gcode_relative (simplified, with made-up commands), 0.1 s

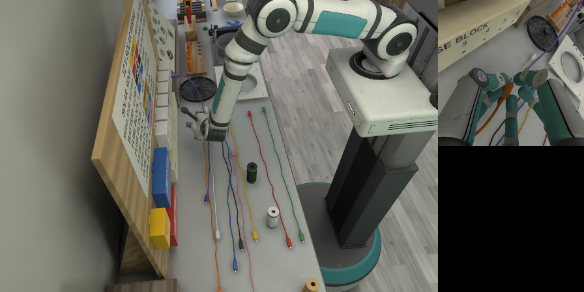R 610 -127 154, 23 -75 -62, -97 -9 -24, 22, tips 0 -18 147, 18 -5 147, 11 15 147, -11 17 147, -19 -8 146. Base. Camera 561 767 1059, -1 -65 -76, -100 8 -5

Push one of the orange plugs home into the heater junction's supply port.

G91 G1 X-1.1 Y-7.9 Z8.7 A0.0 B0.0 C4.0 S19.6
